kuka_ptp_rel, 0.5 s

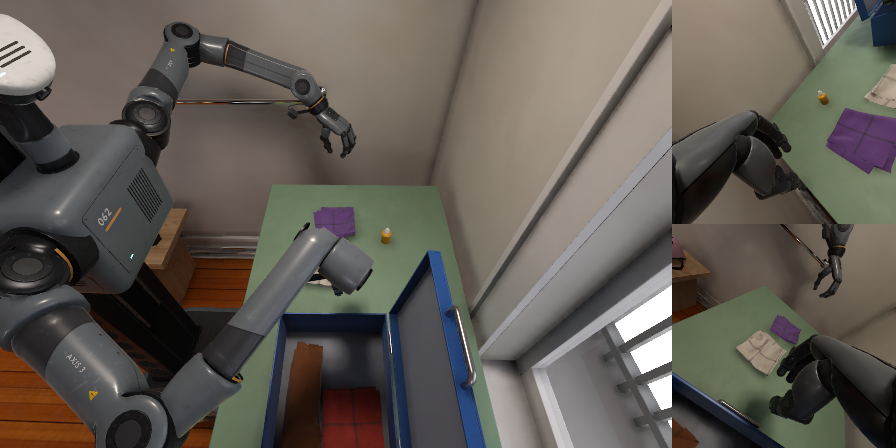R joints 59 49 -47 100 97 -76 -37, 558 -61 170, 0 -6 -100, -5 100 -6, 30, tips 17 23 123, 26 70 125, 6 70 124, -15 70 121. L joints 60 109 -79 99 -55 34 149, 534 413 181, 2 0 -100, -94 33 -1, 30, tips 17 -24 123, 26 -70 125, 6 -71 125, -15 -70 121. Torso joints 616. Base. Camera 584 -450 825, -5 65 -76, 100 5 -2

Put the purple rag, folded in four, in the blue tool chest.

R: PTP_REL {A1 2.08, A2 -9.41, A3 -4.10, A4 -2.92, A5 -5.41, A6 3.78, A7 4.04}
R: GRIP(30.3)
L: GRIP(30.5)
